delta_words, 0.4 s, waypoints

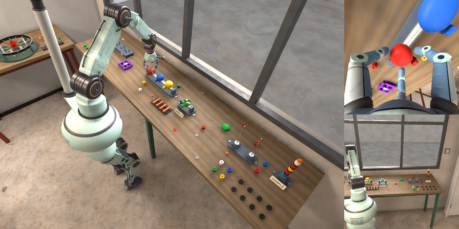R -148 932 1232, 0 100 1, -70 1 -71, 63, tips 0 -39 146, 34 20 147, -34 20 147. Base. Camera 1021, 0 76 64, 100 0 0

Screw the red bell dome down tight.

R right 0 tipaway 0 close 10t500505500i496498500m505497500 B500500500
